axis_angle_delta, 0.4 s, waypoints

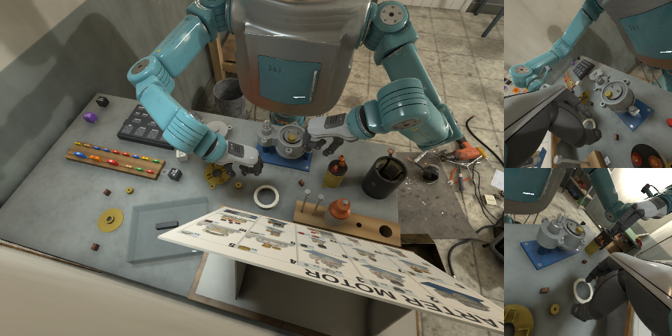R 536 -40 98, 0 1 -100, -28 96 1, 32, tips 15 14 124, 15 77 125, 6 44 74. L 469 129 169, -1 -1 -100, 8 100 -1, 14, tips 15 -26 124, 15 -68 125, 7 -43 74. Base. Camera 847 83 668, -49 -16 -85, -26 97 -4

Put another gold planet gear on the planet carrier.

right position: 0.0 -2.6 -3.4; rotation: 0.03 0.02 -1.00 16.5; gripper: 2.2; thumb: 0.0 0.8 0.0; index: 0.0 -0.6 0.0; middle: 0.0 0.0 0.0
left position: 4.3 4.6 -3.3; rotation: 0.26 -0.15 0.95 3.5; gripper: 1.4; thumb: 0.0 0.0 0.0; index: 0.0 0.0 0.0; middle: -0.1 0.0 -0.1
